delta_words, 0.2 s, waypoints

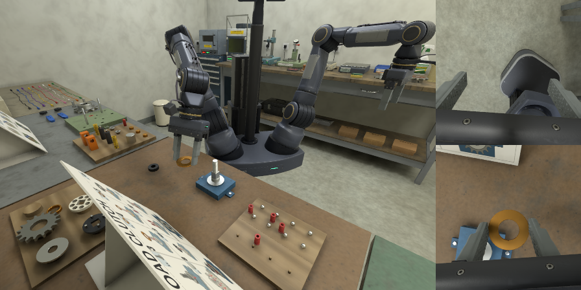R -102 335 513, -16 94 -31, -90 -1 44, 54. L 620 242 724, 0 100 0, -79 0 -61, 110. Base. Camera 464, -1 49 87, 100 1 0

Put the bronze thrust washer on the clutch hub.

R right 51 up 9 away 11 ccw 1 close 5 L right 0 B500500500
